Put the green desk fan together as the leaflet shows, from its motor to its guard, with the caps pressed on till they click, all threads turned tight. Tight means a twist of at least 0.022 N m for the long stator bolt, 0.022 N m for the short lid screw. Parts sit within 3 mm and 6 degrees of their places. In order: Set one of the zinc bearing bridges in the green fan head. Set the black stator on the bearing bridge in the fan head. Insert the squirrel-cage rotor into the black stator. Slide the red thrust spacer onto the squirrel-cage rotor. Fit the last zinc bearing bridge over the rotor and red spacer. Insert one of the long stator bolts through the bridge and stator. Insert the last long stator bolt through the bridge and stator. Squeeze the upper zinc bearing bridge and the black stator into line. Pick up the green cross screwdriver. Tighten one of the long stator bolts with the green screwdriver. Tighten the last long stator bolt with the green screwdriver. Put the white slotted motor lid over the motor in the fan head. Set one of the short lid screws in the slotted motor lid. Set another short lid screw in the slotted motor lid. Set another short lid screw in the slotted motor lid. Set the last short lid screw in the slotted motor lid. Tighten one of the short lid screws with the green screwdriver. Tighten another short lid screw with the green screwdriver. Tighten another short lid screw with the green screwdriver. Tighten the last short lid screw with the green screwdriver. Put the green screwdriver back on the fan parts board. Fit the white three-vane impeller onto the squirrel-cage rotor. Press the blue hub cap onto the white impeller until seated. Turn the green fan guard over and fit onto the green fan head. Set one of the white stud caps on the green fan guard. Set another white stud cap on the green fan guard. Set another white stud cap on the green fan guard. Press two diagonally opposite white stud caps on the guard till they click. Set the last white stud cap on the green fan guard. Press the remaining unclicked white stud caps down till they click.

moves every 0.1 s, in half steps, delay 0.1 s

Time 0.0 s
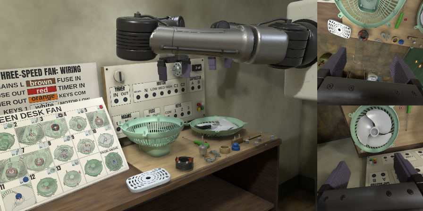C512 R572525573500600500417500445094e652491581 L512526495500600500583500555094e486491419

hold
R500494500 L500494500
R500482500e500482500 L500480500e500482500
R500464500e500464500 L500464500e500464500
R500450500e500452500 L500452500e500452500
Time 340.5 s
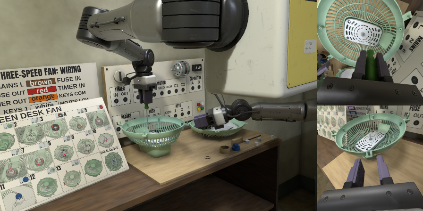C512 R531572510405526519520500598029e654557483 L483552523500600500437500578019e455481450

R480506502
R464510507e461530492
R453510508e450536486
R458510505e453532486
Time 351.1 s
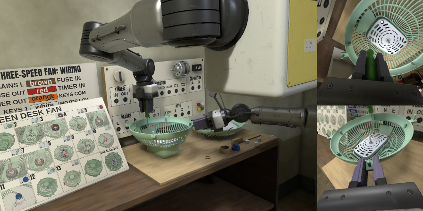C512 R530575508405526519520500598015e652562475 L482561523501600500573499431019e455491449

L500502500502624501500
L500502500502624501500
L498502499502624501500e500502503
L498502499502624501500
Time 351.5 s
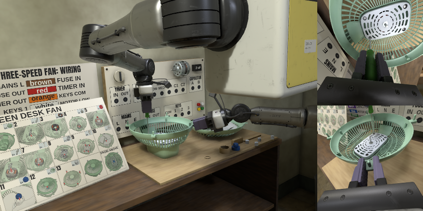C512 R530575508405526519520500598015e652562475 L483561523501600500492500400019e455492449

L498502499502624501500
L498502499502624501500e500502503
L497502500502624501500
L499502502502624501500
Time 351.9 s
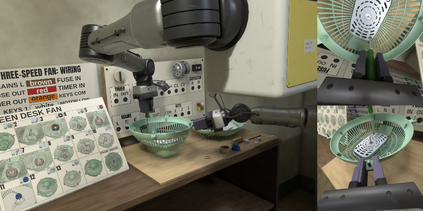C512 R530575508405526519520500598015e652562475 L482561523501600500417500444019e455493449

L500502500502614501500e500502500
L500502500502574501500
L500502500502530501500
hold
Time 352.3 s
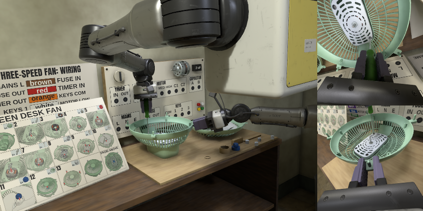C512 R530575508405526519520500598015e652562475 L482561523500600500400500496019e455493449

hold
L499498502500492500500
L499496502500480500500
L500496500502442501500
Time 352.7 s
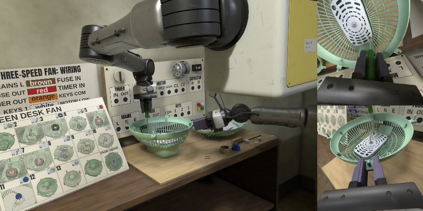C512 R530575508405526519520500598015e652562475 L482561523500600500401500490019e455493449

L500496500502402501500e500494503
L500498500500382500500
L502500501500378500500e503492502
L503502500500378500500
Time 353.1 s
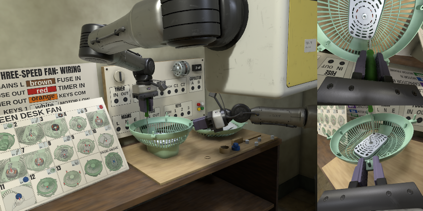C512 R530575508405526519520500598015e652562475 L482561523500600500436500423019e455492449

L502500501500378500500
L500500500500378500500e500500500
L500500500500378500500
L500500500500378500500e502492501
